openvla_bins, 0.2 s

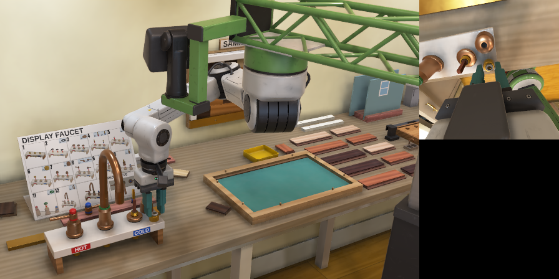R -150 189 1441, -3 91 41, 86 -18 47, 27. Base. Camera 1670, 3 -91 -41

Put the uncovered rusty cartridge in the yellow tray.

129 116 121 111 132 118 74 128 128 128
